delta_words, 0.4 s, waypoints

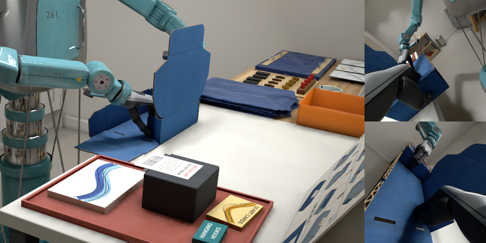R -44 462 1252, 32 95 4, 76 -28 59, 0, tips 16 42 124, 20 54 126, 3 53 125. L -14 449 1467, -7 99 -16, 40 17 90, 5, tips 17 -37 121, 20 -56 122, 5 -58 122. Base. Camera 1281, 3 32 95, 100 -9 0

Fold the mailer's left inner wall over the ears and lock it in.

R down 19 tipaway 0t502525489i500480491m501494497 L left 1 down 6 near 8 tipaway 14 tipright 6 close 5t502480492i500506497m500502499 B500500500
